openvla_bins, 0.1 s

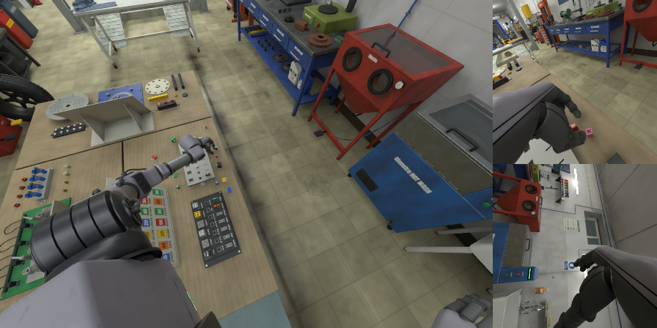R 507 361 364, 95 17 25, 19 -98 -4, 96, tips 15 -12 123, 26 105 124, 5 106 125, -16 106 122, -40 102 103. L -210 -86 1013, 30 53 79, 2 83 -56, 12, tips 15 -27 124, 22 -66 126, 5 -44 75, -11 -40 66, -27 -38 59. Base. Camera 1763, 0 -49 -87

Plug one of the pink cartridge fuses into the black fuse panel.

128 128 128 128 128 128 255 128 128 128 128 128 128 128 128 128 128 128 128 128 128 128 130 130 130 128 123 119 21 128 126 128 128 130 128 128 128 127 128 128 128 128 128 128 128 128 128
